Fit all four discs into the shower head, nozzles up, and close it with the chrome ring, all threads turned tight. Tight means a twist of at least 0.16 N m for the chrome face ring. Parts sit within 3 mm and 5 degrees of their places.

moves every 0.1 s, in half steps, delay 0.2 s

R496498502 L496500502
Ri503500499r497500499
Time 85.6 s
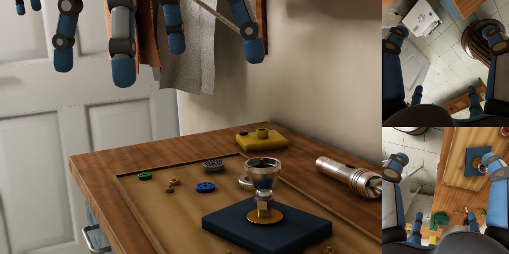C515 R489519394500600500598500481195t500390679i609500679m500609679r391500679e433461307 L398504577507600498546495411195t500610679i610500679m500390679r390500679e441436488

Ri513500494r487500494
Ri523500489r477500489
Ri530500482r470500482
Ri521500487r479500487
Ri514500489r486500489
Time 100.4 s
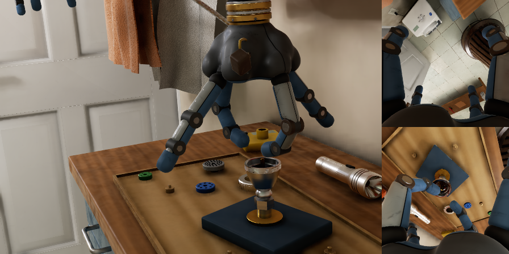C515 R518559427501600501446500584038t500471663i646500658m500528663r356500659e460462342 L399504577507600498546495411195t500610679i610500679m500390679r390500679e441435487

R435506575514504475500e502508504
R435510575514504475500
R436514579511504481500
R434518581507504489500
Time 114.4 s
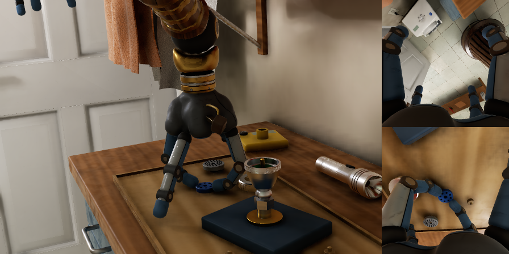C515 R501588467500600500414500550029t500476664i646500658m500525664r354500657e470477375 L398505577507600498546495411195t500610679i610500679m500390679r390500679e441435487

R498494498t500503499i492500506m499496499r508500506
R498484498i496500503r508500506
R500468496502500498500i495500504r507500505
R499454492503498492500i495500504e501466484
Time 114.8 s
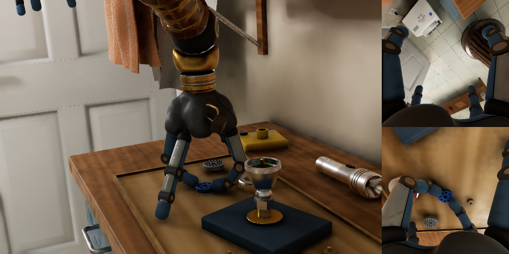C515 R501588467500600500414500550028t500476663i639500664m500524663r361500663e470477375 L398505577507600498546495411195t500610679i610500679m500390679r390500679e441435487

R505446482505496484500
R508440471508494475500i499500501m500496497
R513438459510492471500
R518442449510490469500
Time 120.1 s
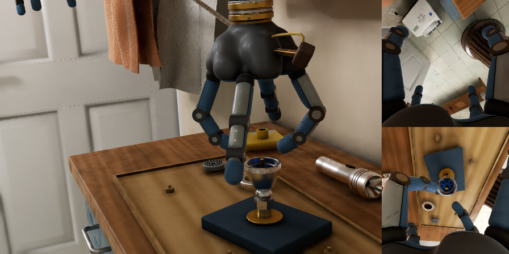C515 R520558428503600501405502531052t500464666i645500658m500536666r357500660e462454346 L399504577507600498546495411195t500610679i610500679m500390679r390500679e441435487

R472506588512490469500
R471512592510490471500e517514537
R471518598505490482500e525516560
R473520602500488494500e530524582
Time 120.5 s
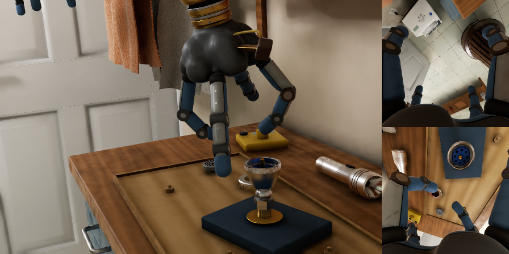C515 R516558446523597510406520526052t500464666i645500658m500536666r357500660e463452349 L398504577507600498546495411195t500610679i610500679m500390679r390500679e441435487

R477524600493488509500e529526596
R479526594489490519500e528534610
R480526588486492527500e522540613 Le502506500
R482528578486494529500e514544611
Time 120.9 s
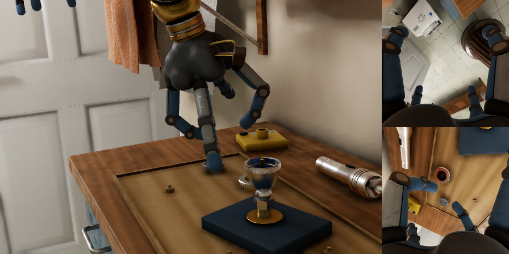C515 R511563468527596512405525518052t500464666i645500658m500536666r357500660e469456366 L398504577507600498546495411195t500610679i610500679m500390679r390500679e441435487

R483534569488496527500e506550604
R486532557492498521500
R489532537495498512500
R493528519
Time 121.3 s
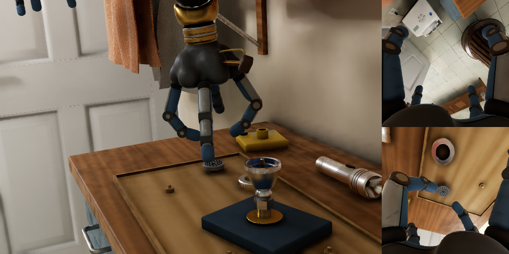C515 R507570485506600502401506512052t500464666i645500658m500536666r357500660e472464390 L399505577507600498546495411195t500610679i610500679m500390679r390500679e441436487

R496514506
R498504500
hold
hold
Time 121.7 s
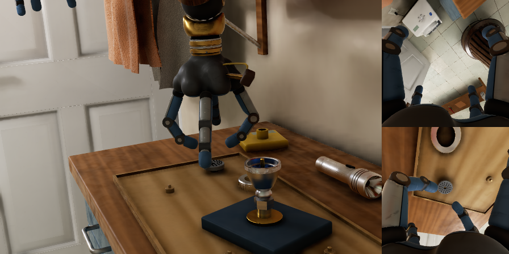C515 R505576491500600500401500511052t500464666i645500658m500536666r357500660e472470398 L398505577507600498546495411195t500610679i610500679m500390679r390500679e441435487

hold
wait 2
R498496496
hold
hold
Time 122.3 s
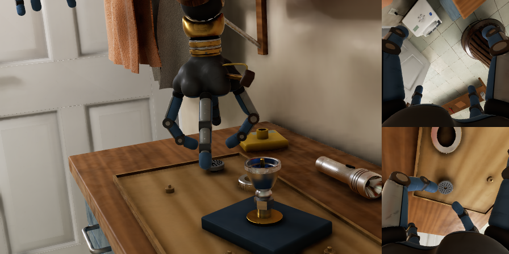C515 R505576491500600500401500511052t500464666i645500658m500536666r357500660e472470398 L398505577507600498546495411195t500610679i610500679m500390679r390500679e441435488

R498500498
hold
R498504498
R498510500500500502500
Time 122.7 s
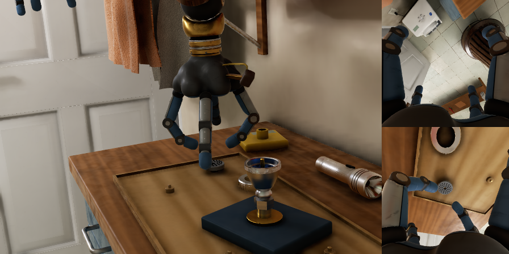C515 R505576490500600500401500511052t500464666i645500658m500536666r357500660e472470398 L398505577507600498546495411195t500610679i610500679m500390679r390500679e441435487

R498520500
R500528500e497518512
R498530500
R498528500
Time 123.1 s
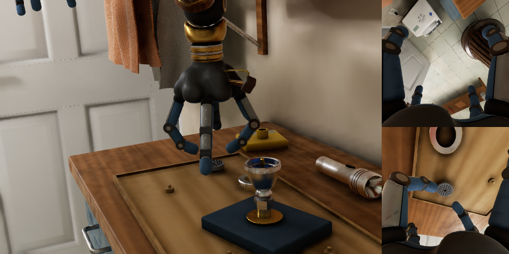C515 R505580491499600500401499511052t500464666i645500658m500536666r357500660e472473398 L398505577507600498546495411195t500610679i610500679m500390679r390500679e441435487

R498522500
R498514498
R498508498
hold
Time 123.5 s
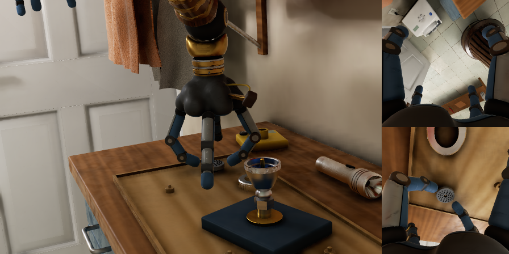C515 R506586491499600500401499511052t500464666i645500658m500536666r357500660e471476400 L398505577507600498546495411195t500610679i610500679m500390679r390500679e441435488

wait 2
Rt500505497m500495497r497500497
hold
Rm500495498
Rm500496499r497500497
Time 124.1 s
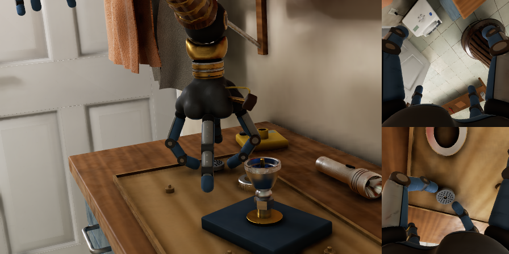C515 R506587491499600500401499511050t500465665i645500658m500535665r357500660e471477400 L398505577507600498546495411195t500610679i610500679m500390679r390500679e441435488

Rm500495500
Rt500501500m500495500
Rt500502500m500495500
Rt500504500m500500499
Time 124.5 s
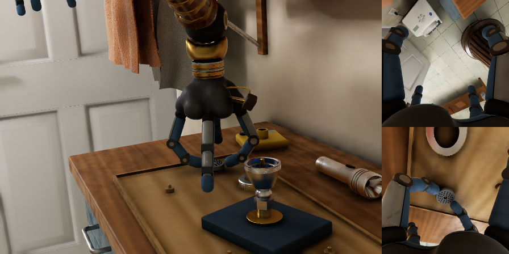C515 R506587491499600500401499511040t500469663i645500658m500529663r358500661e471477400 L398505577507600498546495411195t500610679i610500679m500390679r390500679e441435488

Rt500502499m500498498
Rt500502498i496500503m500496497r498500499
R498494498i493500506m500495498r501500500
R498482498i493500506r502500502
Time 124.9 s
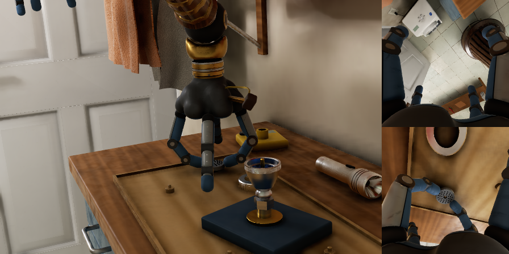C515 R506587491499600500401499511037t500471663i645500658m500528663r358500661e471477400 L398505577507600498546495411195t500610679i610500679m500390679r390500679e441435488

R499468492500500498500i494500505r506500505
R501454484502502494500i493500505r508500506e505468480
R504444470505502488500t500501500r504500503e505454454
R507440453508504479500i496500503r502500501e503448430
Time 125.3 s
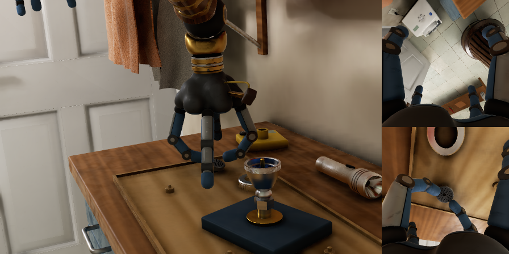C515 R506583490500600500401500511032t500472662i638500664m500524662r360500663e471475398 L398505577507600498546495411195t500610679i610500679m500390679r390500679e441435488

R509442437512506475500t500503501i512500490m500497501r489500491e497446412
R510450425514506473500t500504501i513500490r489500491e491450400
R514454415512506475500t500504501m500497501e484458399
R515460409510506479500t500505500m500496500e478468399
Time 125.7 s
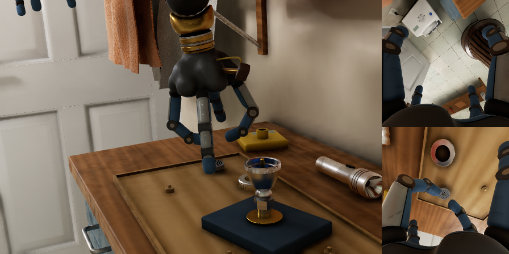C515 R508571481515599506402514514029t500474662i635500666m500523662r363500665e472462383 L398505577507600498546495411195t500610679i610500679m500390679r390500679e441436488

R516468421507506487500t500505500m500496500e478474415
R507484459t500505500m500495500
R501496492500502500500t500505500m500496500
Rt500505500m500495500
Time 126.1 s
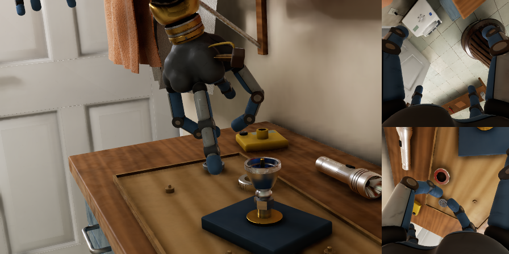C515 R512562463531594513406528520019t500480663i646500657m500518662r355500658e467453361 L398504577507600498546495411195t500610679i610500679m500390679r390500679e441436488

Rt500505500m500495500
Rt500505500m500495500
Rt500505500m500495500
Rt500502500m500498500
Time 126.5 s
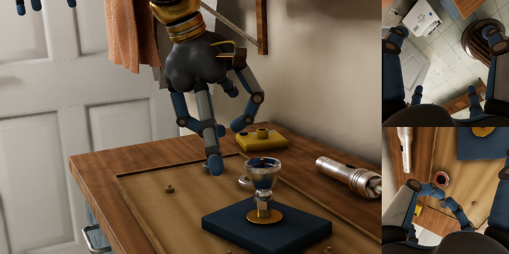C515 R513562462531594513406528521007t500486663i646500657m500513663r354500658e467453360 L399505577507600498546495411195t500610679i610500679m500390679r390500679e441436487

R496490504t500493500m500508500
R497476510500500502500t500486500m500514500
R492476527497498508500t500483500m500518500
R487488545495496514500t500483501m500519502
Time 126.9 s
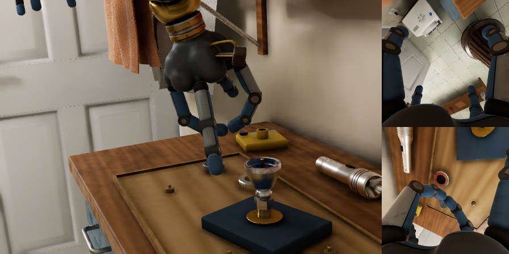C515 R512561462531594513406528521003t500488663i646500657m500511663r354500658e467453360 L398504577507600498546495411195t500610679i610500679m500390679r390500679e441436487

R485506565493494519500t500488502m500515504e520520577
R484522577493494519500e521534591
R482536580491494517500e517542595
R481546574491492517500e514548601
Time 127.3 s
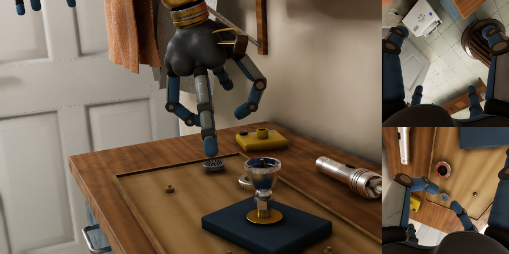C515 R510559471521597510403519518046t500467664i646500657m500532664r354500658e469453370 L398504577507600498546495411195t500610679i610500679m500390679r390500679e441436487

R485548563491494517500e507552590
R487546547491496517500
R492540529491498513500
R495530514
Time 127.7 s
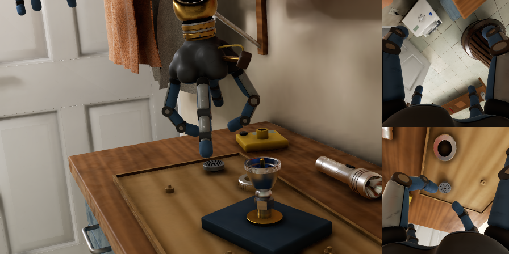C515 R507569487507600504401506512052t500465665i646500657m500536666r354500658e472462390 L398505577507600498546495411195t500610679i610500679m500390679r390500679e441436487

R496520504498500502500
hold
hold
hold
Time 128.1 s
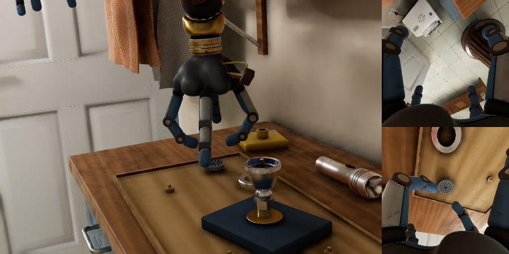C515 R505576491500600499401500511052t500465665i646500657m500536666r354500658e472469399 L398505577507600498546495411195t500610679i610500679m500390679r390500679e441436487

R498500498
R500512498
R500524496502500500500
R500532496e499522508
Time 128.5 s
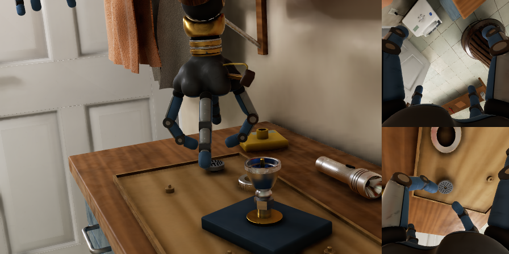C515 R505577491500600500401500511052t500465665i646500657m500536666r354500658e472470399 L398505577507600498546495411195t500610679i610500679m500390679r390500679e441436487

R500536498502500498500
R496530500
R496522498
hold
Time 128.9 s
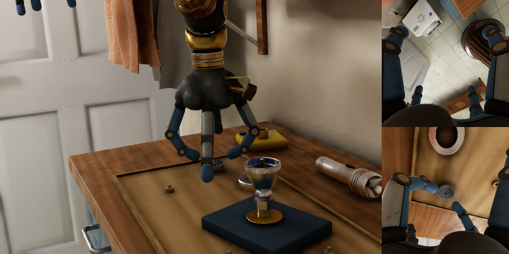C515 R506582491500600500401500511052t500465665i646500657m500536666r354500658e471474399 L398505577507600498546495411195t500610679i610500679m500390679r390500679e441436487

hold
R498498500
hold
hold
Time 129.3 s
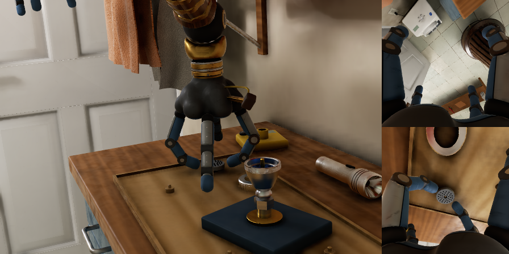C515 R506586491501600501401500511052t500465665i646500657m500536666r354500658e471476400 L398505577507600498546495411195t500610679i610500679m500390679r390500679e441436487

hold
Rt500506498m500495497
R498498498
Rm500496497
Rt500500499m500497499
Rt500499500m500494500
Rt500500501m500495500
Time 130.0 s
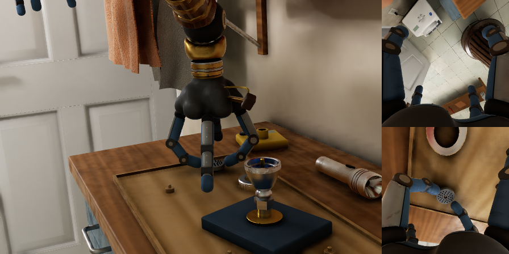C515 R506586491501600501401500511042t500470663i646500657m500532663r354500658e471476400 L398505577507600498546495411195t500610679i610500679m500390679r390500679e441436487

Rt500501500m500494499
Rt500506500m500499499
hold
Rt500500499m500498498
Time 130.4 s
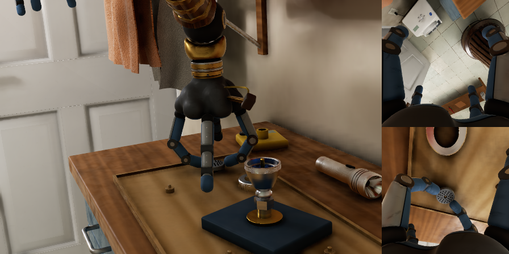C515 R506586491501600501401500511037t500470663i646500657m500527664r354500658e471476400 L398505577507600498546495411195t500610679i610500679m500390679r390500679e441436487

Rt500500498i497500502m500493497r504500503
Ri494500505r508500506
R498498498i492500506m500495498r508500506
R500494498t500502499i492500506r507500505
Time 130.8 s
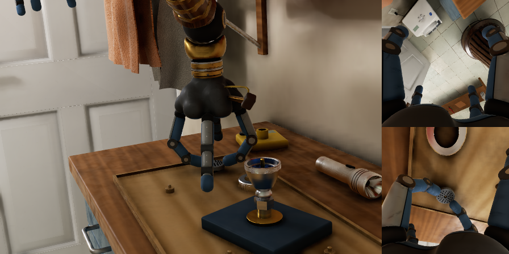C515 R506586491501600501401500511035t500472663i646500658m500527663r355500658e471476400 L398505577507600498546495411195t500610679i610500679m500390679r390500679e441436487

R500490498i492500506r506500505
R500486498i492500505r506500504
R500478498i492500505r506500504
R500468496i494500504r507500504
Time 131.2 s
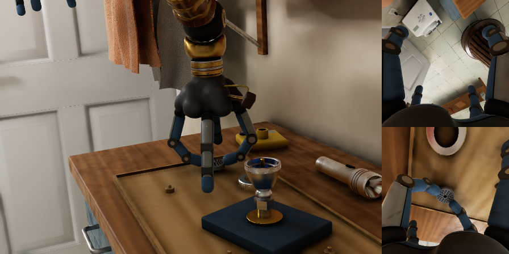C515 R506586491501600501401500511035t500472663i635500666m500526663r365500666e471475399 L398505577507600498546495411195t500610679i610500679m500390679r390500679e441436487

R499460486500500498500t500501500m500497499e501474484
R502452474503502492500t500501500r503500502e504460468
R507448457507504483500t500501501i518500486m500501502r482500487
R508448441508504477500t500504501i519500486m500498502
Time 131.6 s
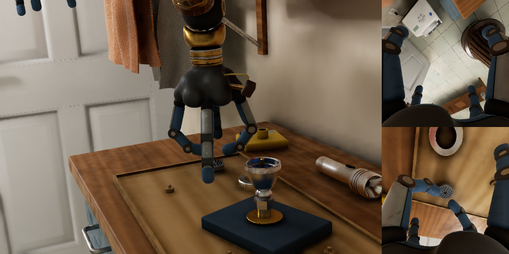C515 R506579490501600501401501511029t500474662i628500671m500522661r372500670e472471397 L399505577507600498546495411195t500610679i610500679m500390679r390500679e441435487

R511450429512504475500m500497502
R512458421512506475500t500505500m500496500e487454405
R508472439509504481500t500505500m500495500
R502488476t500505500m500495500
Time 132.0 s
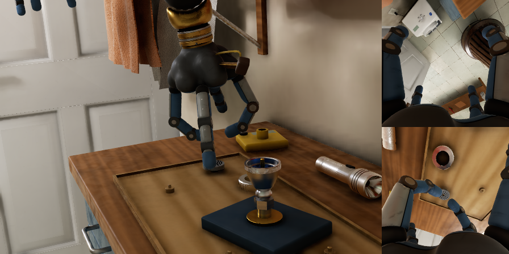C515 R509568478518598507402516515024t500477663i645500658m500520663r356500659e471460379 L398505577507600498546495411195t500610679i610500679m500390679r390500679e441435488

Rt500505500m500495500
Rt500505500m500495500
Rt500505500m500495500
Rt500505500m500495500
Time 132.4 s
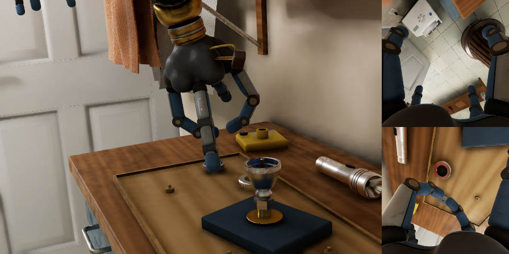C515 R511565470526596511404524517012t500483663i646500657m500515663r355500658e469455370 L398504577507600498546495411195t500610679i610500679m500390679r390500679e441436487

Rt500505500m500494499
Rm500496500
Rt500492508i496500504m500508508r503500504
Rt500463518i485500511m500534518r514500511
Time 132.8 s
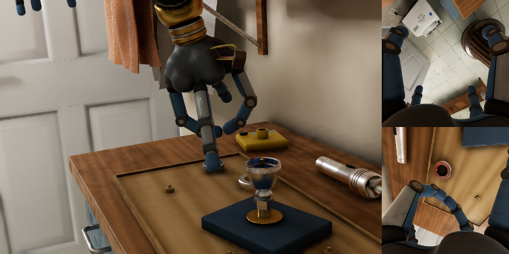C515 R511565471526596511404524517000t500490663i646500657m500509663r355500658e470455370 L398505577507600498546495411195t500610679i610500679m500390679r390500679e441436487

Rt500435520i477500516m500563520r526500517
Rt500429510i472500516m500585508r530500517
Rt500443498i477500511m500558501r522500511
Rt500467495i486500506m500538494
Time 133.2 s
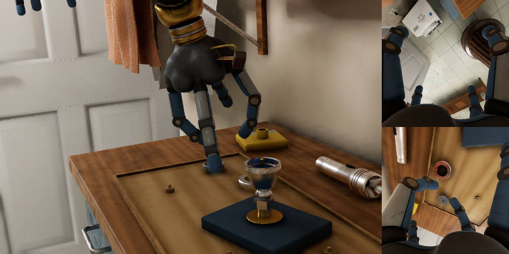C515 R511565471526596511404524517069t500452682i632500668m500541682r368500668e470455370 L398505577507600498546495411195t500610679i610500679m500390679r390500679e441436487

Rt500483495m500518494
Rt500492497
Rm500505498
Rt500497500
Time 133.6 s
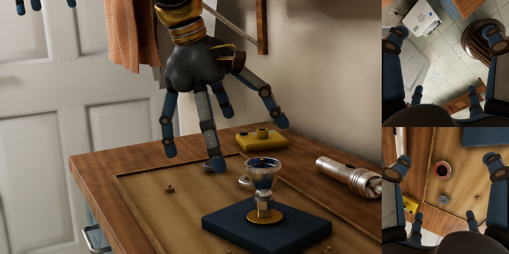C515 R511565471526596511404524517191t500394680i610500679m500605681r390500679e470455370 L398505577507600498546495411195t500610679i610500679m500390679r390500679e441436487

R498496500t500512500i495500500m500495500r505500500
R498492500t500514500i489500500m500488500r511500500
R496488502i489500500m500488500r511500500
R496486506500500502500t500506500i489500500m500489500r510500500
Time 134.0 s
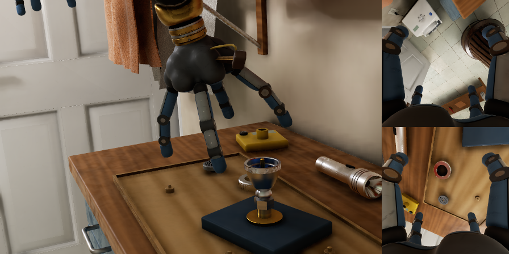C515 R511565471526596511404524517195t500393679i608500679m500608679r392500679e470455370 L398505577507600498546495411195t500610679i610500679m500390679r390500679e441436487

R497488510498500506500t500505500i489500500m500489500r510500500
R497492512497502508500t500505500i489500500m500489500r510500500
R495496514497502510500t500505500i489500500m500489500r510500500
R495498516497502510500t500507500i489500500m500489500r510500500
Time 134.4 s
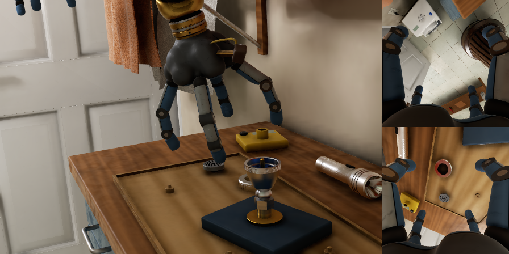C515 R510563472524597510404522517166t500406679i593500679m500592679r406500679e470454371 L398504577507600498546495411195t500610679i610500679m500390679r390500679e441436487

R495500518495502510500t500507500i489500500m500488500r510500500
R493502519495502512500t500508500i489500500m500488500r510500500
R494502521495504514500t500508500i489500500m500488500r511500500
R495504520495504512500t500509500i489500500m500488500r511500500e505516542
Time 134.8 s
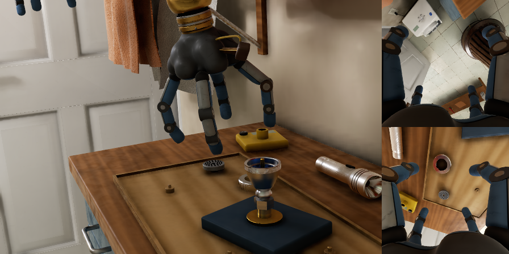C515 R509563475516599507403514518144t500415679i579500679m500578679r419500679e471456377 L398505577507600498546495411195t500610679i610500679m500390679r390500679e441436487

R494508523497504510500t500509500i488500500m500488500r511500500e505516544
R492512527498504506500t500509500i488500500m500488500r512500500e503516536
R490514529498506504500t500510500i488500500m500488500r512500500
R490514529498506502500t500512500i487500500m500488500r513500500
